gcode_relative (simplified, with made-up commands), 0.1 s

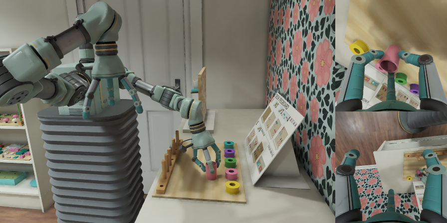R 304 -411 351, 0 0 -100, 57 82 0, 142, tips 0 -82 147, 71 41 147, -71 41 147. L 568 -170 52, 29 -9 -95, -90 30 -31, 37, tips 0 26 146, 23 -13 146, -23 -13 145. Base. Camera 609 -1083 530, -20 94 -26, 98 20 -5

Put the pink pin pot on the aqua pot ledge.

T2 G91 G1 X0.1 Y-0.4 Z1.8 A0.0 B0.0 C0.0 S21.9
